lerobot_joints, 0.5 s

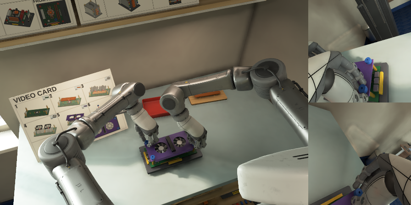R joints 88 30 -100 73 -66 99 22, 533 -88 903, -1 0 -100, -83 -56 1, 14, tips 16 35 134, 25 65 136, 7 66 136, -11 44 71. L joints 72 39 -68 81 118 -88 -91, 606 97 904, 0 -1 -100, 82 57 -1, 15, tips 16 -36 134, 25 -68 136, 7 -66 135, -11 -43 71. Torso joints 730. Base. Camera 33 223 1734, 67 -19 -72, -31 -95 -3
{"right_j1.pos": 87.8, "right_j2.pos": 29.6, "right_j3.pos": -100.2, "right_j4.pos": 73.2, "right_j5.pos": -65.8, "right_j6.pos": 98.9, "right_j7.pos": 21.5, "right_grip.pos": 13, "right_thumb_x.pos": 16.1, "right_thumb_y.pos": 35.5, "right_thumb_z.pos": 134.0, "right_index_x.pos": 25.4, "right_index_y.pos": 65.3, "right_index_z.pos": 135.5, "right_middle_x.pos": 6.9, "right_middle_y.pos": 65.7, "right_middle_z.pos": 135.8, "right_ring_x.pos": -10.6, "right_ring_y.pos": 43.8, "right_ring_z.pos": 71.3, "left_j1.pos": 72.0, "left_j2.pos": 38.6, "left_j3.pos": -67.8, "left_j4.pos": 81.4, "left_j5.pos": 117.7, "left_j6.pos": -87.6, "left_j7.pos": -91.4, "left_grip.pos": 14, "left_thumb_x.pos": 16.1, "left_thumb_y.pos": -35.6, "left_thumb_z.pos": 134.1, "left_index_x.pos": 25.3, "left_index_y.pos": -68.1, "left_index_z.pos": 135.8, "left_middle_x.pos": 7.2, "left_middle_y.pos": -65.5, "left_middle_z.pos": 135.3, "left_ring_x.pos": -11.0, "left_ring_y.pos": -43.5, "left_ring_z.pos": 71.2, "t1.pos": 730.1, "forward.pos": 0.0, "left.pos": 0.0, "turn_left.pos": 0.0}

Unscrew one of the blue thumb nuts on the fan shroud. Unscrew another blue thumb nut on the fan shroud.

{"right_j1.pos": 90.3, "right_j2.pos": 27.8, "right_j3.pos": -101.6, "right_j4.pos": 76.9, "right_j5.pos": -73.6, "right_j6.pos": 99.9, "right_j7.pos": 8.3, "right_grip.pos": 0, "right_thumb_x.pos": 16.7, "right_thumb_y.pos": 48.9, "right_thumb_z.pos": 130.0, "right_index_x.pos": 24.2, "right_index_y.pos": 58.5, "right_index_z.pos": 132.8, "right_middle_x.pos": 6.8, "right_middle_y.pos": 58.1, "right_middle_z.pos": 131.8, "right_ring_x.pos": -10.6, "right_ring_y.pos": 43.8, "right_ring_z.pos": 66.6, "left_j1.pos": 69.7, "left_j2.pos": 44.1, "left_j3.pos": -67.8, "left_j4.pos": 89.2, "left_j5.pos": 115.6, "left_j6.pos": -74.9, "left_j7.pos": -73.8, "left_grip.pos": 0, "left_thumb_x.pos": 17.5, "left_thumb_y.pos": -54.8, "left_thumb_z.pos": 127.4, "left_index_x.pos": 23.5, "left_index_y.pos": -54.2, "left_index_z.pos": 132.3, "left_middle_x.pos": 5.9, "left_middle_y.pos": -56.7, "left_middle_z.pos": 131.3, "left_ring_x.pos": -11.0, "left_ring_y.pos": -43.5, "left_ring_z.pos": 65.9, "t1.pos": 731.3, "forward.pos": 0.0, "left.pos": 0.1, "turn_left.pos": 0.0}
